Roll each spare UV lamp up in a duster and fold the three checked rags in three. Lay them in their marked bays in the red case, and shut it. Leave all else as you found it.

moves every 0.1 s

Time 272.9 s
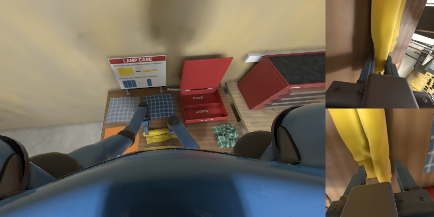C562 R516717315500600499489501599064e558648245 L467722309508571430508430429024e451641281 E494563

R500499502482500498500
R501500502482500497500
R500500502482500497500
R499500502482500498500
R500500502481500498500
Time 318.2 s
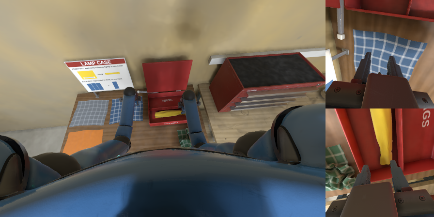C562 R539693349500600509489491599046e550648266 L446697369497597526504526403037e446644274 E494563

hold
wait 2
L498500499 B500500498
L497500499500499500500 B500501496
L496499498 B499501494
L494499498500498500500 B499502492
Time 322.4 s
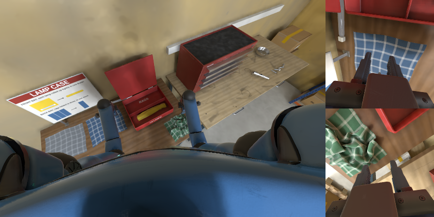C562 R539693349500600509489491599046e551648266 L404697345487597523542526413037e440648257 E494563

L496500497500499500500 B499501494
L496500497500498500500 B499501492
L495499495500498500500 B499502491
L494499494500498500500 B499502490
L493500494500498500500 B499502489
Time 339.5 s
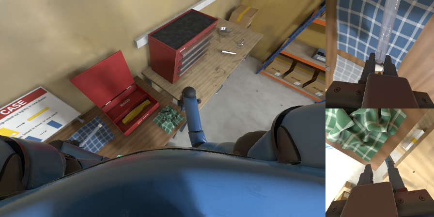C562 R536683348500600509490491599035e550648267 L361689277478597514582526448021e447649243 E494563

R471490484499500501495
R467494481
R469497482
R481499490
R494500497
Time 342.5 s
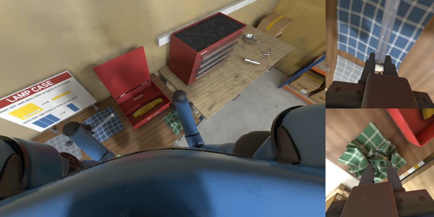C562 R522681340499600508490492599030e549648264 L373689304481597518571526434021e445649244 E494563

L512500521500505499500 B499501521
L513500521501504500500 B499501522
L514499520501504500500 B499501523
L515499520500505500500 B499501523
L516499521500505500500 B498501523
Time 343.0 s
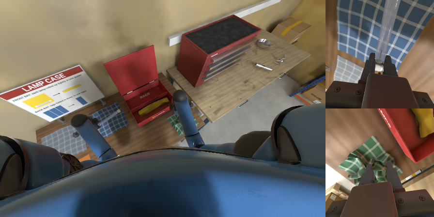C562 R522681340499600508490492599030e549648264 L381689315483597519564526428021e443649246 E494563

L516500521501505500500 B498501524
L516500521501505499500 B499501524
L516499521500505499500 B499501524
L517499521500505500500 B499501524
L518500520500505500500 B499501525
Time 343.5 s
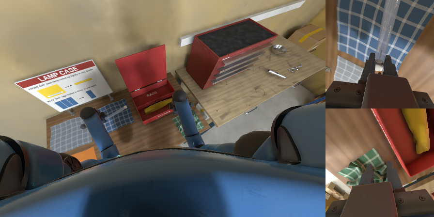C562 R522681340499600508490492599030e549648264 L390689327484597521557526422021e442649249 E494563

L518500519500505500500 B499501525
L518499519501505499500 B498501524
L519499519501505499500 B498501524
L519499518500505500500 B498501524
L519499518500505500500 B499501524
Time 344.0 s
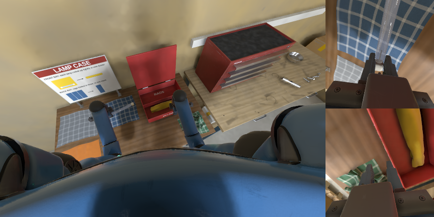C562 R522681340499600508490492599030e549648264 L401689338487597522550526417021e441648254 E494563

L519500517500505499500 B499501523
L519500517501504499500 B499501523
L519499516501504500500 B499501522
L518499515500505500500 B499501522
L518499514500504500500 B499501521
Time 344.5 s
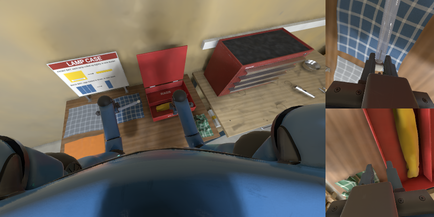C562 R522681340499600508490492599030e549648264 L411689347489597523542526413021e441648258 E494563

L518499513500504500500 B499501520
L517500513500504500500 B499501520
L517500513500504499500 B499501519
L517499511500504499500 B499501518
L516499510500504500500 B499501517
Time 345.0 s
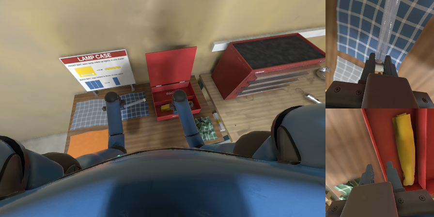C562 R522681340499600508490492599030e549648264 L421689354491597524536526410021e441647263 E494563

L515499510501503500500 B499501517
L514500509501503500500 B499501516
L513500508500503499500 B499501514
L512499508500503499500 B499500513
L512499507500502500500 B499500512
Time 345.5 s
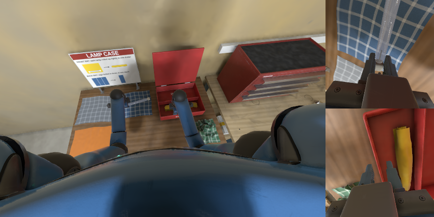C562 R522681340499600508490492599030e549648264 L428689359492597525531526408021e442646266 E494563

L511499506500502500500 B499501512
L510499505500502500500 B499501510
L508500504500502500500 B500500509
L507500504 B500500508
L507500504500501500500 B500500507
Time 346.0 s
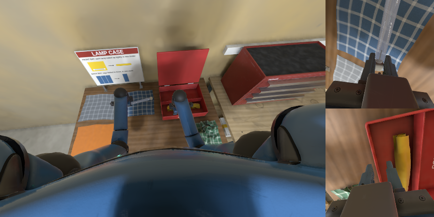C562 R522681340499600508490492599030e549648264 L433689361492597525528526407021e443646268 E494563

L506499503 B500500505
L504499502501501499500 B500500504
L502499501
L501499500500501500500 B499501501
hold
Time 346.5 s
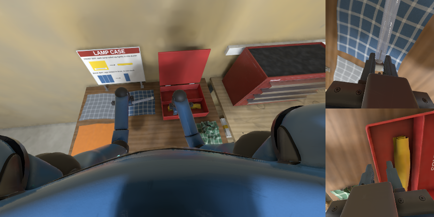C562 R522681340499600508490492599030e549648264 L434689362493597525526526407021e443645269 E494563

hold
hold
hold
B500502500
B499508500
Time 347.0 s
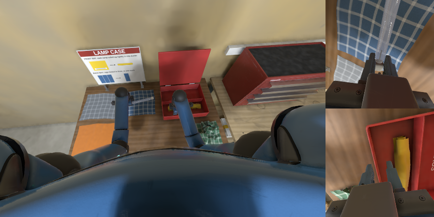C562 R522681340499600508490492599030e548648264 L434689362493597525526526407021e443645269 E494563

B498518500
B497527501
B497536501
B496543501
B495548501
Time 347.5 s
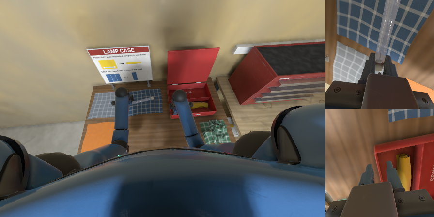C562 R522681340499600508490492599030e551648265 L434689362493597525526526407021e446645269 E494563

B495550501
B495551500
B495550500
B495548501
B495544501
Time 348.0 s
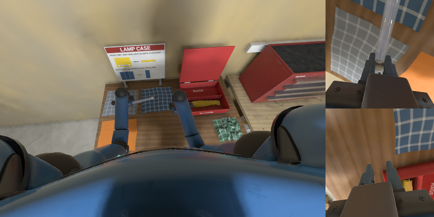C562 R522681340499600508490492599030e551648265 L434689362493597525526526407021e446645269 E494563

B496538501
B497531501
B498522500
B499512500
hold
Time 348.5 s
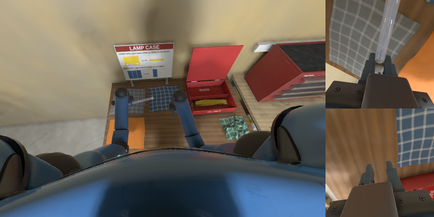C562 R523681340499600508490491599030e550648264 L435689362494597525526526407021e445645269 E494563

hold
hold
hold
hold
hold
